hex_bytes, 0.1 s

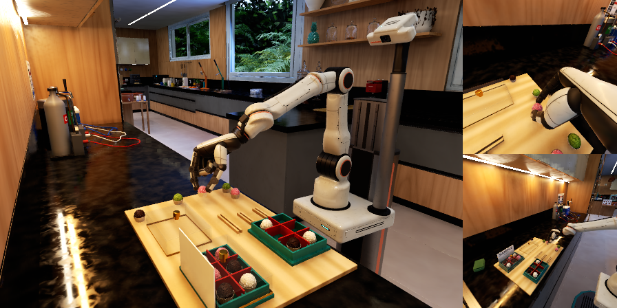R -93 353 883, -21 85 -48, -94 -4 33, 10, tips 22 44 176, 23 85 178, 10 64 89, -14 61 80, -31 59 72. Camera 425, 0 27 96, 100 0 0

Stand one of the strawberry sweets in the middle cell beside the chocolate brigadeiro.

8937058178127FF7D3FFF800800800800800800800800800800800800800800800
